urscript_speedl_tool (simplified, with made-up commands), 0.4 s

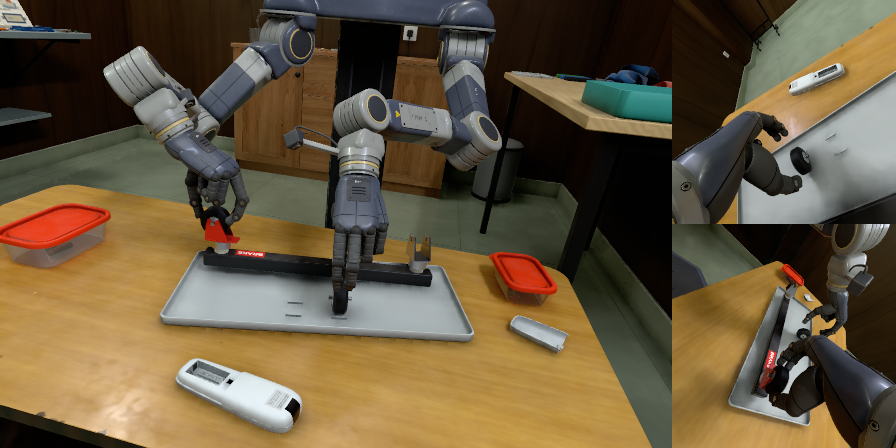R -179 290 677, -1 100 -1, 99 1 -15, 40, tips 15 19 124, 25 74 126, 7 73 126, -10 43 56, -22 42 51. L 36 320 573, 0 100 0, -2 0 100, 64, tips 15 -7 124, 24 -87 126, 7 -86 125, -10 -40 66, -21 -39 60. Base. Camera 901, 3 40 92, 100 -8 0

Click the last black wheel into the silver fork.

right: speedl(in_tool([0.000, 0.000, 0.027, -0.01, 0.00, 0.00]), a=5)
right: rq_move(189)
right: set_thumb([-0.007, -0.030, 0.020])
right: set_index([0.001, 0.019, 0.008])
right: set_middle([-0.002, 0.013, 0.008])
right: set_ring([0.000, 0.000, 0.000])
right: set_little([0.000, 0.000, 0.000])
left: speedl(in_tool([0.001, 0.000, 0.066, 0.01, 0.01, 0.02]), a=5)
left: rq_move(84)
left: set_thumb([0.000, 0.000, 0.000])
left: set_index([0.000, 0.000, 0.000])
left: set_middle([0.000, 0.000, 0.000])
left: set_ring([0.000, 0.000, 0.000])
left: set_little([0.000, 0.000, 0.000])
set_base([0.000, 0.000, 0.000])
